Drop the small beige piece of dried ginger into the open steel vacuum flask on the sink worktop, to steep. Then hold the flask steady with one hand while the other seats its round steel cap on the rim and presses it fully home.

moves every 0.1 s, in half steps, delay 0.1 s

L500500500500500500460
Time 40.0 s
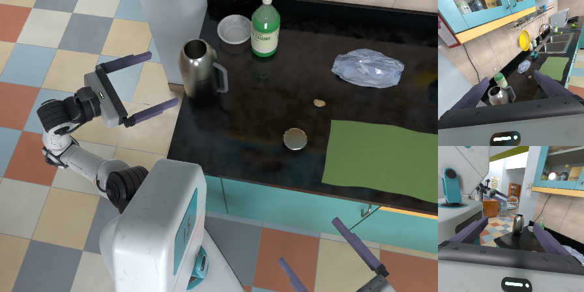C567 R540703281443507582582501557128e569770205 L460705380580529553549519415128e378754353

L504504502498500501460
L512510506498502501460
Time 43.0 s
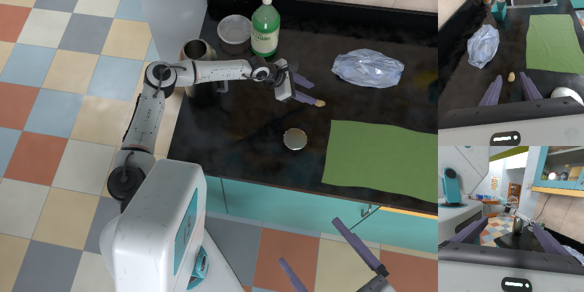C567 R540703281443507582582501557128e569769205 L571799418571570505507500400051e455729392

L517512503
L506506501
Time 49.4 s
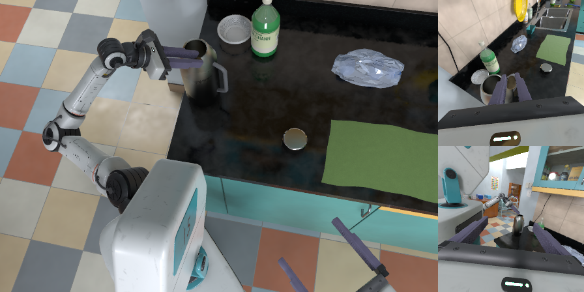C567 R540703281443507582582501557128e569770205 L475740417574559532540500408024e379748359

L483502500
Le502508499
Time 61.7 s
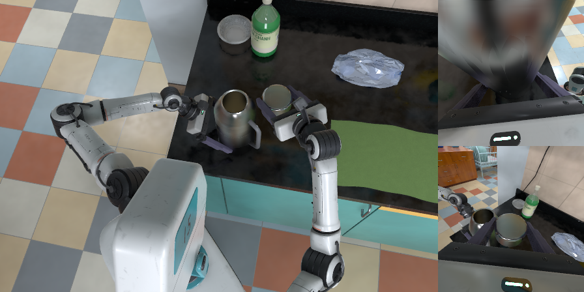C567 R530740385466553578592500540082e555748272 L501807386568572487482500402122e386741370

L503496498e498492501
L498498501
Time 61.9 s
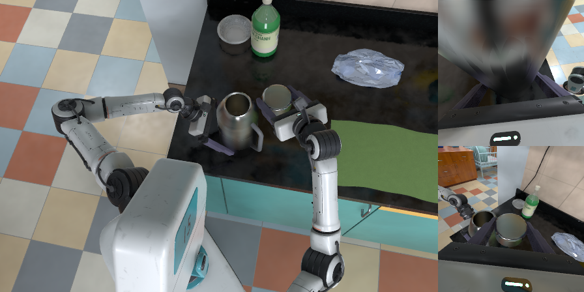C567 R530740385466553578592500540082e555748272 L502808385568572486481500402122e387738372

hold
hold
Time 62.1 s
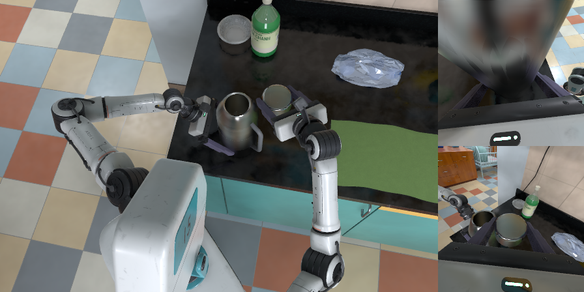C567 R530740385466553578592500540082e555748272 L502808385569571486480500402122e387738372

hold
hold
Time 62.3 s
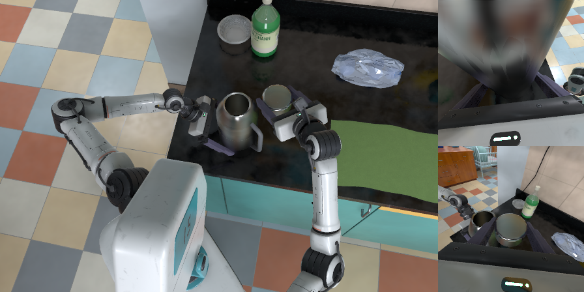C567 R530740385466553578592500540082e555748272 L502808385569571486480500402122e387738372

hold
R490498500
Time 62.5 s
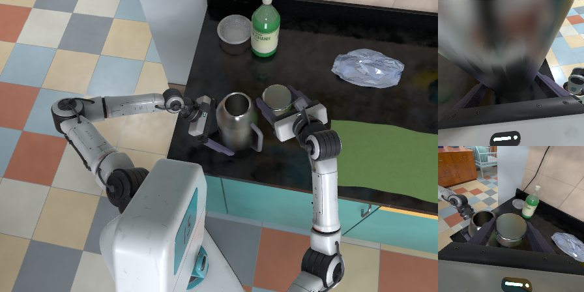C567 R530740385466553578592500540082e555748272 L502808385569571486480500402122e387738372

R478498501
R459498505e501490504
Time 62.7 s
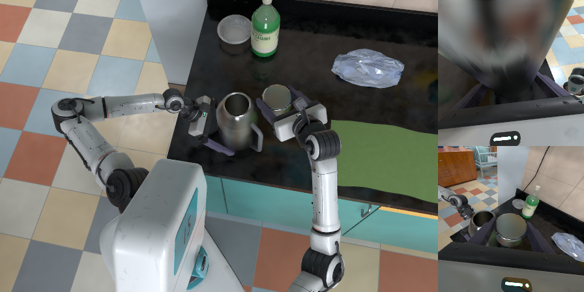C567 R529739385466553578592500540082e554748272 L502808385569571486480500402122e387738372

R441500508e500484507
R430498509e500478507
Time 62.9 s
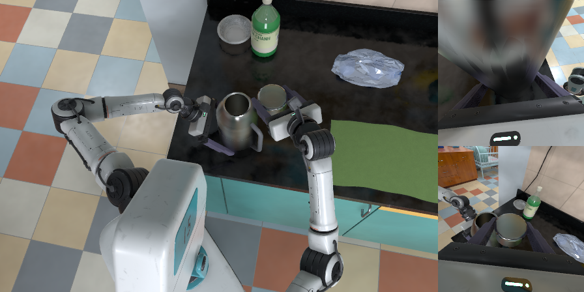C567 R524740386466553578592500540082e554746273 L502808385569571486480500402122e387738372

R424498508500498500500e494480512
R429500507e495474514
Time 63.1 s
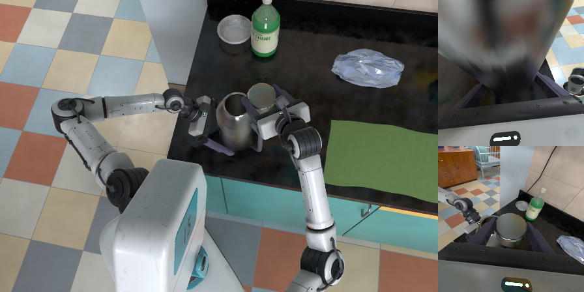C567 R516739387466553578592500540082e554744274 L502808385569571486480500402122e387738372

R434500508e492478513
R452506505e490492510
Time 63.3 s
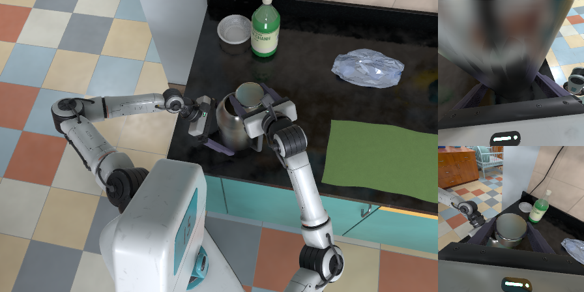C567 R508740388466553578592500540082e553741275 L502808385569571486480500402122e387738372

R470514502e497498502
R488518501e506498495
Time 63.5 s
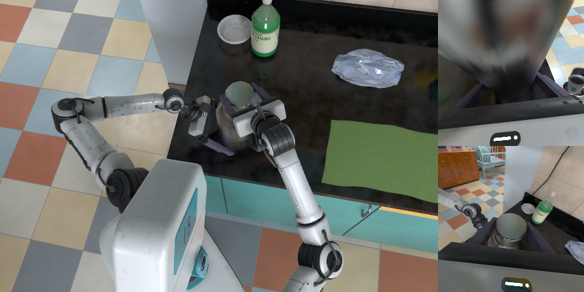C567 R503741389466553578592500540082e552741276 L502808385569571486480500402122e387738372

R497522500e511498492
R499522498
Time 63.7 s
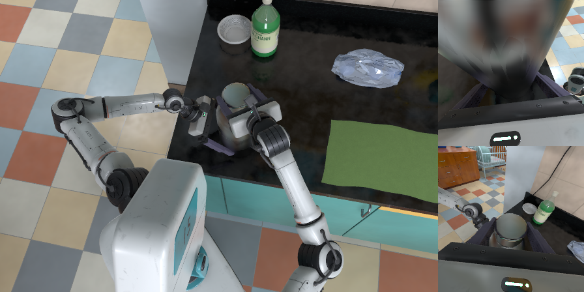C567 R503743389466553578592500540082e554741275 L502808385569571486480500402122e387738372

R499518498499500498500
R500524500
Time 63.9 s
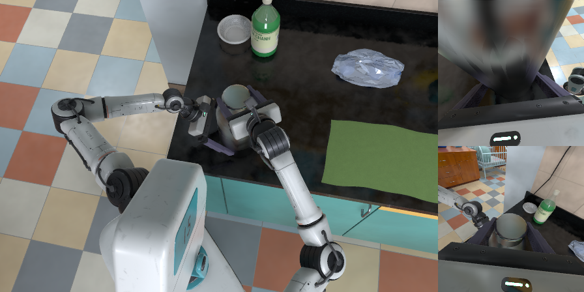C567 R502744389466552578591500540082e554741275 L502808385569571486480500402122e387738372

R500532500
R501538502494500499500
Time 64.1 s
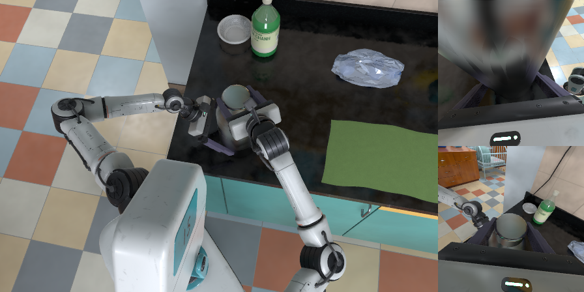C567 R502744389466552578591499540082e554741275 L502808385569571486480500402122e387738372

R501542502
R501544502
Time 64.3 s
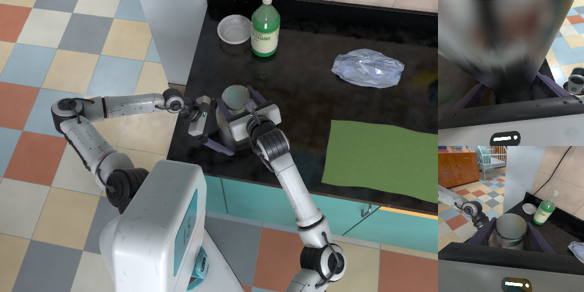C567 R502744389465551579591500541082e554742274 L502808385569571486480500402122e388738372

hold
hold
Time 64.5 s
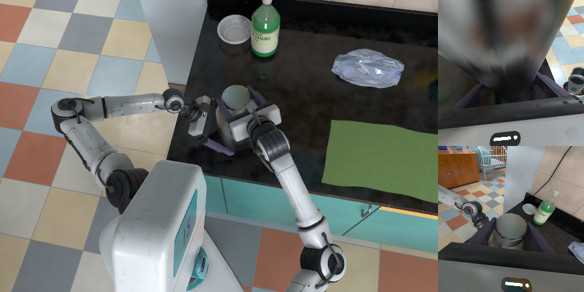C567 R502744389465551579591500541082e554742274 L502808385569571486480500402122e387738372

R501538502
R501530502
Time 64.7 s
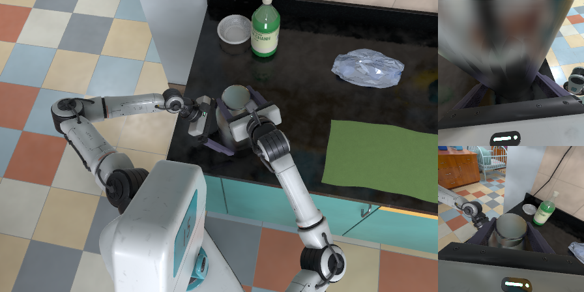C567 R502744389465551579591500541082e554742274 L502808385569571486481500402122e387738372

R501520502493500497500
R501508502
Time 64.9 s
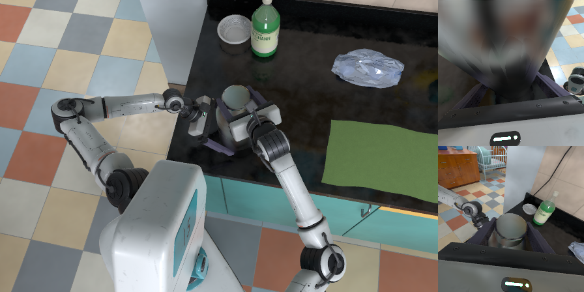C567 R502745389465551579591500541082e554742274 L502808385569571486481500402122e387738372

R501500502
R501496502
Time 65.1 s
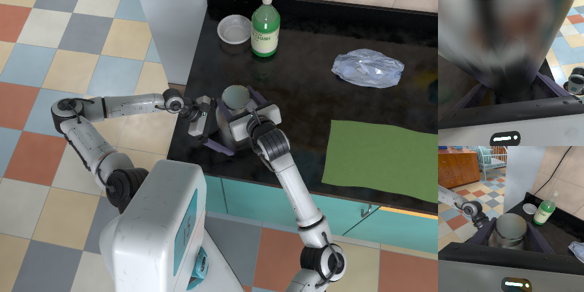C567 R502745389465552578591500541082e554741275 L502808385569571486481500402122e387738372

R502494499
R502494499500502500500
